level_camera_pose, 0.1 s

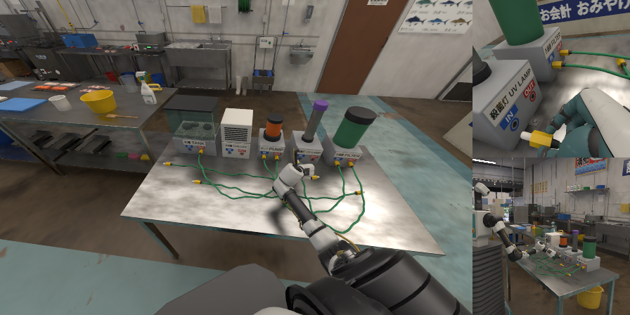R 334 595 558, 3 65 76, 100 1 -4, 6, tips 14 32 124, 16 61 125, 7 45 62, -10 43 56, -22 42 51. Base. Head -24 42. Camera 659, 1 69 72, 100 -1 0
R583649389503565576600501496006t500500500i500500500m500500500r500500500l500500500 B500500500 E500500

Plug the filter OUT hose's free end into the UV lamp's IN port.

R588651393511572569598501483000t501511497i501492498
